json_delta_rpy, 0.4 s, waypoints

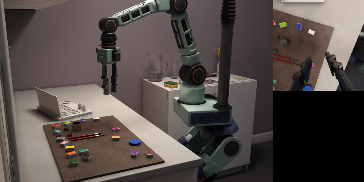R 462 141 174, 0 0 -100, -69 -72 0, 43. Base. Camera 534 1446 482, -14 -96 -24, -99 15 -1

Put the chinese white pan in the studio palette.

{"arm": {"position": {"x": 40.6, "y": -26.6, "z": -60.0}, "rotation": {"roll": -0.1, "pitch": -0.4, "yaw": -28.4}}}
